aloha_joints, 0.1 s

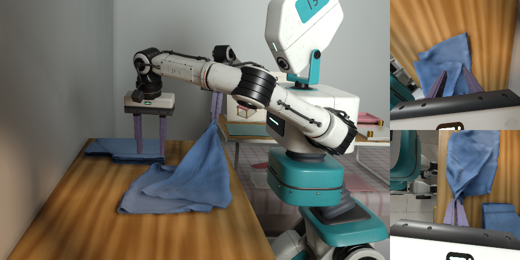R joints 124 83 -87 131 -55 94 -25, 297 -252 946, 12 33 -94, 98 -16 7, 4. L joints 119 26 -107 70 127 -88 120, 528 118 942, -5 -24 -97, 98 -21 0, 52. Torso joints 199. Base. Camera 546 1409 1288, -11 -97 -22, -99 10 4
[2.072, 0.459, -1.870, 1.223, 2.224, -1.542, 2.088, 0.41, 2.167, 1.449, -1.510, 2.291, -0.964, 1.649, -0.438, 0.03, 0.199, 0.000, 0.000, 0.000]

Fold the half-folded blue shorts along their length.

[2.067, 0.446, -1.866, 1.210, 2.224, -1.545, 2.081, 0.41, 2.153, 1.426, -1.514, 2.276, -0.966, 1.629, -0.461, 0.00, 0.199, 0.000, 0.000, -0.026]
